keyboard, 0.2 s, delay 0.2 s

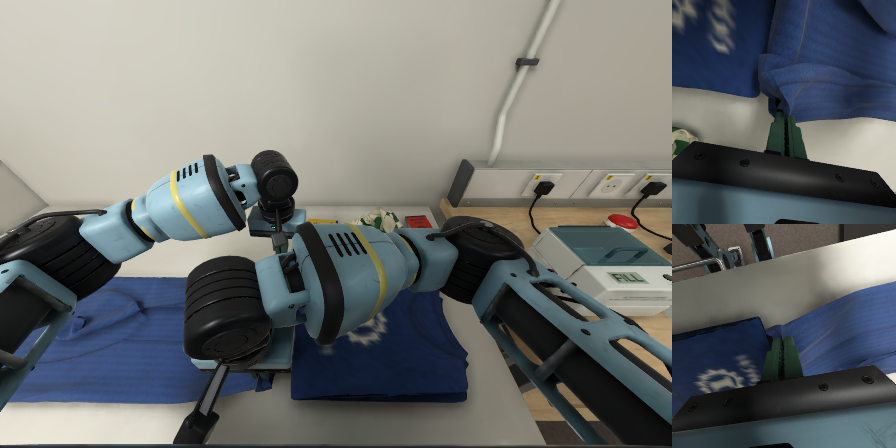R -119 406 110, -8 100 2, -100 -8 -2, 4. L -130 408 351, -10 100 0, -100 -10 0, 2. Base. Head 0 42. Camera 1380, 0 67 74, 100 0 0

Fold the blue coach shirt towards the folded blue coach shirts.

R> a1 x2 L> x1
